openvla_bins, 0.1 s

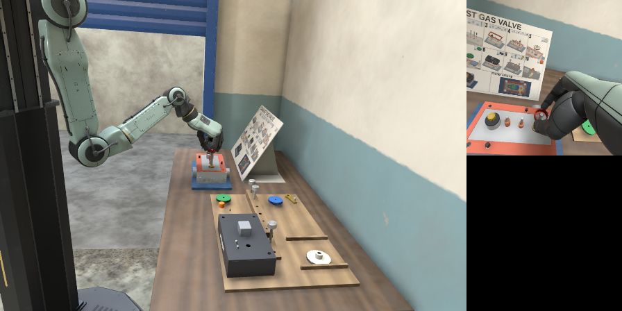R -87 -32 1288, 1 78 63, 98 11 -15, 15, tips 20 32 149, 20 78 151, 9 54 76, -13 51 68. Base. Camera 1343, 7 -94 -32

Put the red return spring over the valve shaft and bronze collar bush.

127 135 130 128 128 128 0 128 127 129 128 129 129 128 128 128 128 128 128 128 128 128
